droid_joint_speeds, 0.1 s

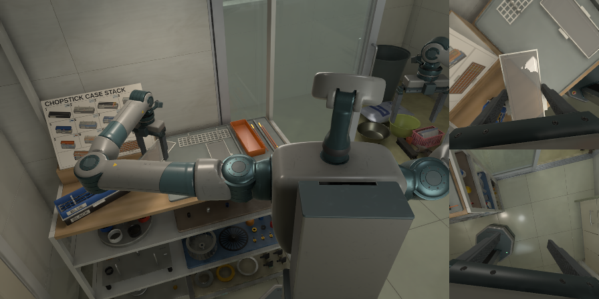R joints 134 65 -113 117 -66 97 -130, 469 -377 278, 0 0 -100, 0 -100 0, 128. L joints 105 92 -94 107 -89 99 -1, 423 620 149, 2 2 -100, -27 -96 -3, 94. Torso joints 650. Base. Camera -570 186 951, 78 11 -61, 8 -99 -7

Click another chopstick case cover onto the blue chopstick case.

[-0.05, 0.01, 0.04, 0.01, -0.03, 0.00, 0.01, 0.00, 0.52, 0.30, -0.38, -0.50, -0.28, 0.11, -1.47, 0.35, 0.011, 0.000, 0.000, 0.00]
